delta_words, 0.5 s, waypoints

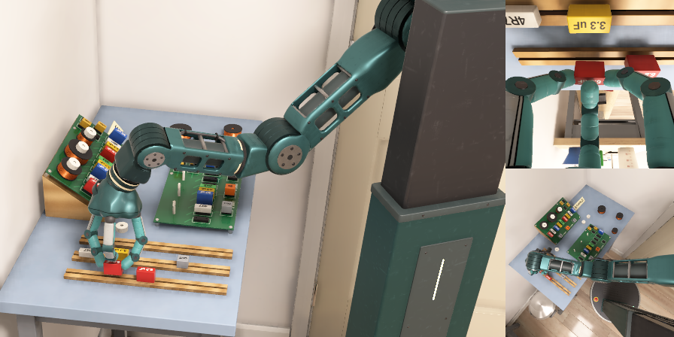R -199 899 1111, -3 93 -37, 83 -19 -53, 23, tips 0 -26 152, 21 12 151, 8 -5 135. Base. Camera 949, 4 52 85, 100 -7 0

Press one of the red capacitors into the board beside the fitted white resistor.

R up 4 tipaway 0 close 19t500527485i469482480m498501501 B500500500
